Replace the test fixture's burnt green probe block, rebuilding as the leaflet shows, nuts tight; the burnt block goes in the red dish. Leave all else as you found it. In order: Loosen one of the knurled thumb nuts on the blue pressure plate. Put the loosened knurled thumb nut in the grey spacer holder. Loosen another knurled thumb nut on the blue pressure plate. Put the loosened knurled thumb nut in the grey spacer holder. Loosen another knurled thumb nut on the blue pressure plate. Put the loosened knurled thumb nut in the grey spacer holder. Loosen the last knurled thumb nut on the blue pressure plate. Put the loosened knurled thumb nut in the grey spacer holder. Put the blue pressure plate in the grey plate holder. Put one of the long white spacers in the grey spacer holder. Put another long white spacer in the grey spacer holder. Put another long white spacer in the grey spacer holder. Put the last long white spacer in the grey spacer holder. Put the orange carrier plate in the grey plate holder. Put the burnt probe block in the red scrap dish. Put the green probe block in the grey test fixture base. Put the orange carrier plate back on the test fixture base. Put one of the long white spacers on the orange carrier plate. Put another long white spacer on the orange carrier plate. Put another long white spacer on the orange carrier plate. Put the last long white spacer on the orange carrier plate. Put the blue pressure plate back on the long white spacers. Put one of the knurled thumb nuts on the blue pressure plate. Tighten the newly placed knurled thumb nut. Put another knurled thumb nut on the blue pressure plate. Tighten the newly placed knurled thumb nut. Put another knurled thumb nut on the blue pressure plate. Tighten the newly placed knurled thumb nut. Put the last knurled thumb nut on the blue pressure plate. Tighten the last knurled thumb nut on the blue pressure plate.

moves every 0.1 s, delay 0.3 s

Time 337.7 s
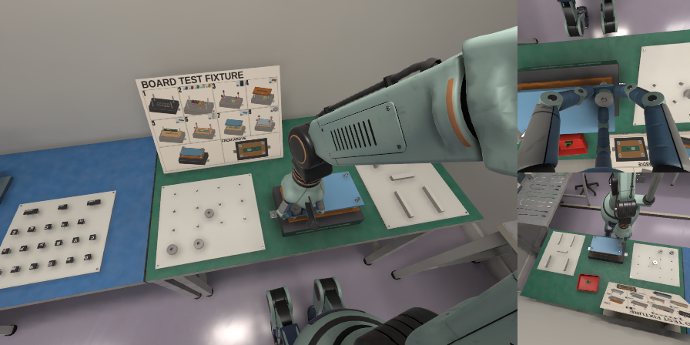C556 R522633309500600500402500522035t500474646i522513646m477512646e546508254 E490556

R500500500500443500500
R500500500500442500500
R500500500500443500500
R500500500500447501500
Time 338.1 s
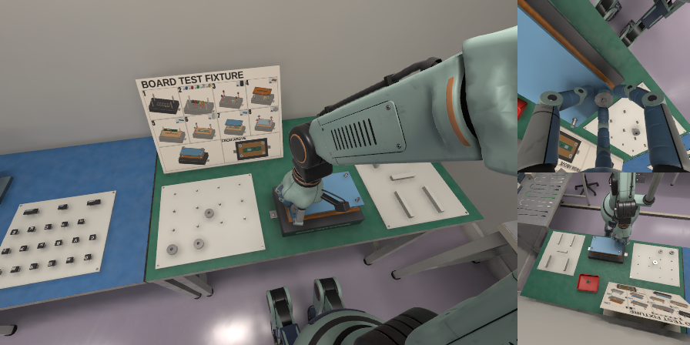C556 R522633309500600500419500441035t500474646i522513646m477512646e546508254 E490556

R500500500500467501500
R500500500500489500500
hold
R500500500500500500500
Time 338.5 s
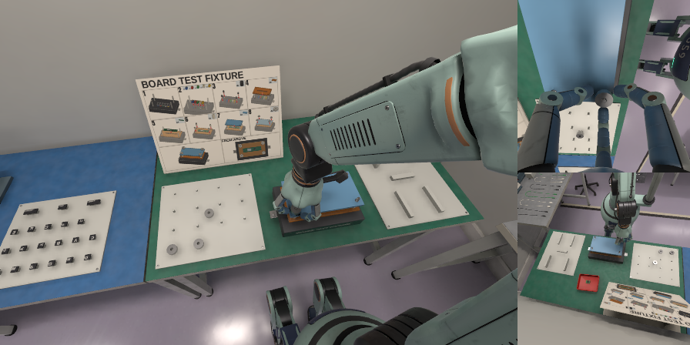C556 R522633309500600500486500401035t500474646i522513646m477512646e546508254 E490556

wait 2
Rt500504500i496498500m504498500
Rm508496500
Rt500504500i496498500m503499500
Rt500504500i496498500m504498500
